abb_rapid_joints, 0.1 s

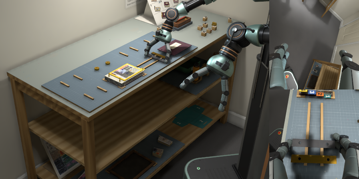R joints -21 33 81 70 -43 17, 361 -371 28, 42 35 -84, 70 -71 5, 106, tips 0 -65 145, 12 55 147, -12 60 146. L joints -40 70 138 7 -70 -143, 379 409 282, 55 31 -77, 80 -44 40, 126, tips 0 75 145, 12 -74 147, -12 -74 147. Torso joints 930. Base. Camera 798 1475 1008, -15 -83 -53, -99 17 1
T_ROB_R: MoveAbsJ [-21.1,32.7,81.0,69.9,-42.6,17.1], vmax, fine, tool0;
T_ROB_R: g_MoveTo 105.7;
T_ROB_R: Set_thumb [0.0,-65.0,145.4];
T_ROB_R: Set_index [11.5,55.4,147.4];
T_ROB_R: Set_middle [-11.5,60.3,146.2];
T_ROB_L: MoveAbsJ [-40.0,70.3,138.2,7.2,-70.2,-143.4], vmax, fine, tool0;
T_ROB_L: g_MoveTo 126.1;
T_ROB_L: Set_thumb [0.0,75.1,145.4];
T_ROB_L: Set_index [11.5,-74.1,146.5];
T_ROB_L: Set_middle [-11.5,-74.1,146.5];
Set_torso [930.4];
Set_base [0.0,0.0,0.0];

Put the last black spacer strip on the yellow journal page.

T_ROB_R: MoveAbsJ [-21.2,32.7,81.2,69.7,-42.5,17.3], vmax, fine, tool0;
T_ROB_R: g_MoveTo 89.1;
T_ROB_R: Set_thumb [0.0,-55.7,148.0];
T_ROB_R: Set_index [11.5,51.7,148.1];
T_ROB_R: Set_middle [-11.5,50.3,148.0];
T_ROB_L: MoveAbsJ [-39.9,70.1,138.2,7.2,-70.3,-143.6], vmax, fine, tool0;
Set_base [0.1,0.0,0.0];
